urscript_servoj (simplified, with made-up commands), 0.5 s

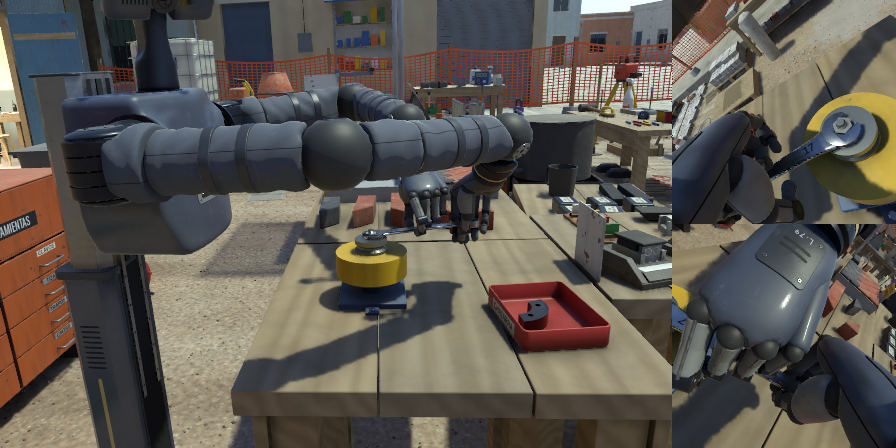R joints 92 8 -95 51 131 -76 -66, 578 42 101, -9 -3 -100, -28 96 0, 0, tips 16 44 123, 23 53 126, 4 48 124, -12 48 121, -28 49 109. L joints 97 38 -98 106 100 -46 -9, 496 20 111, 1 -6 -100, -28 96 -6, 21, tips 17 -22 106, 17 -72 107, 6 -43 74, -10 -40 66, -21 -39 59. Torso joints 642. Base. Camera 508 -911 415, -16 94 -29, 99 15 -5
right: servoj([1.6117, 0.1323, -1.6570, 0.8910, 2.2807, -1.3293, -1.1565])
right: rq_move(255)
right: set_thumb([0.016, 0.044, 0.123])
right: set_index([0.023, 0.053, 0.126])
right: set_middle([0.004, 0.048, 0.124])
right: set_ring([-0.012, 0.048, 0.121])
right: set_little([-0.028, 0.049, 0.109])
left: servoj([1.6926, 0.6592, -1.7019, 1.8461, 1.7498, -0.7954, -0.1525])
left: rq_move(200)
left: set_thumb([0.017, -0.022, 0.106])
left: set_index([0.017, -0.072, 0.107])
left: set_middle([0.006, -0.043, 0.074])
left: set_ring([-0.010, -0.040, 0.066])
left: set_little([-0.021, -0.039, 0.059])
set_torso([0.642])
set_base([0.000, 0.000, 0.0000])

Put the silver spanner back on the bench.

right: servoj([1.6247, 0.2838, -1.6824, 1.0389, 2.2833, -1.2247, -0.9900])
right: set_thumb([0.017, 0.051, 0.121])
right: set_index([0.020, 0.040, 0.121])
right: set_middle([0.004, 0.047, 0.123])
right: set_ring([-0.012, 0.047, 0.121])
left: servoj([1.6396, 0.5837, -1.6375, 1.7252, 1.9094, -0.8894, -0.4491])
left: rq_move(199)
left: set_middle([0.006, -0.043, 0.075])
set_base([0.000, 0.000, -0.0002])
